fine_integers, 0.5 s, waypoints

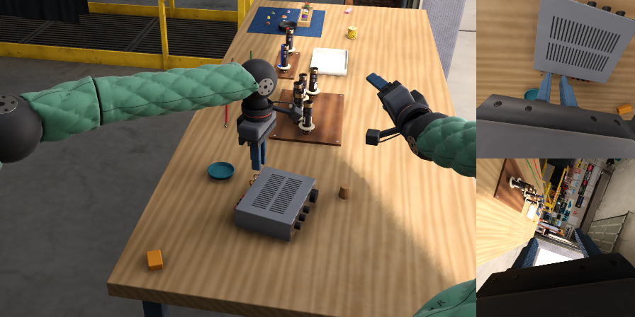R 970 -488 283, 91 40 -8, -16 53 84, 73. L 934 -235 99, -2 -5 -100, -97 23 1, 17. Camera -88 -383 813, 81 16 -56, 19 -98 0
97042,-48752,28337,5025,16928,10555,7300,93351,-23533,9903,19183,-24342,374,1732

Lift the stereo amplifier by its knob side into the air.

95503,-44179,21030,4157,19554,13536,7300,93404,-23571,9520,19273,-24259,541,1732
